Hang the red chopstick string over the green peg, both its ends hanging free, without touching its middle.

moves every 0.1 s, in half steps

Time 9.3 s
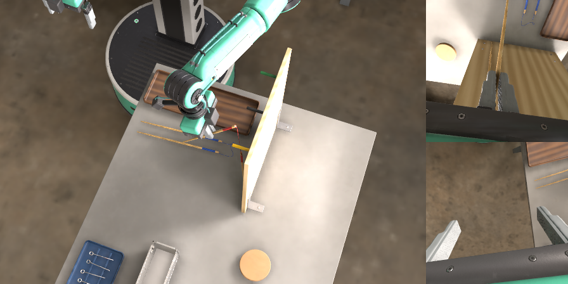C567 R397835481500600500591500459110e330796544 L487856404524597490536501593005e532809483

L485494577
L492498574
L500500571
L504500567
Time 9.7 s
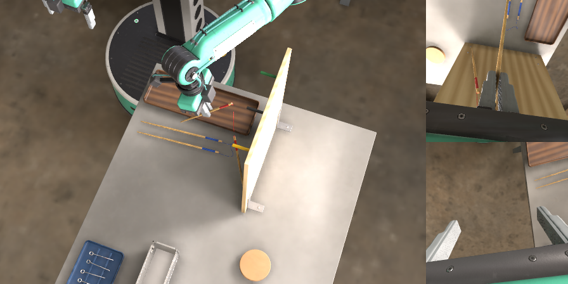C567 R397836481500600500591500459110e330796544 L485855421524597490536501593005e540809489

L506500560
L507500545
L505498530
L502498516
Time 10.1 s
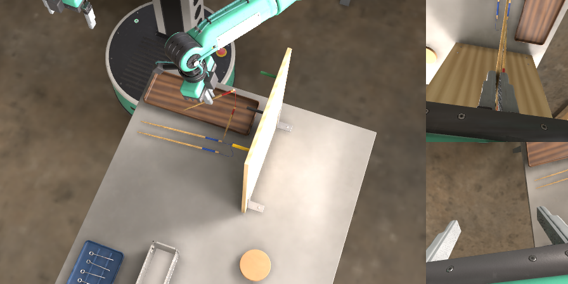C567 R397836481500600500591500459110e330796544 L487855428524597491536500593005e546810493

hold
hold
hold
hold
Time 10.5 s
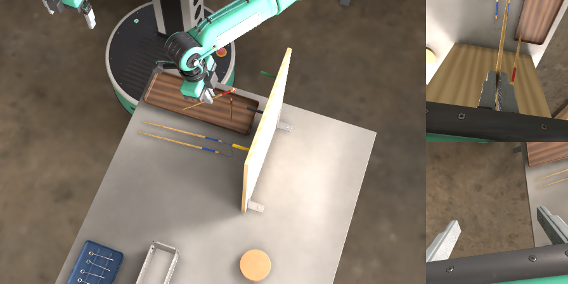C567 R397836481500600500591500459110e330796544 L487855429524597491536500593005e546810493

hold
hold
hold
hold
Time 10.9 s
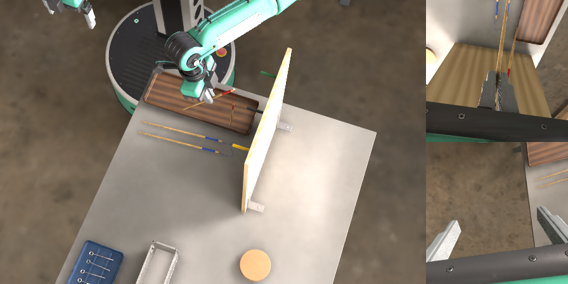C567 R397836481500600500591500459110e330796544 L487855429524597491536500593005e546810493

hold
hold
hold
hold
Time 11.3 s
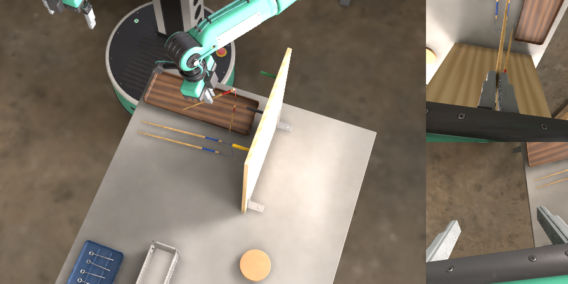C567 R397836481500600500591500459110e330796544 L487855429524597491536500593005e546810493

hold
hold
hold
hold
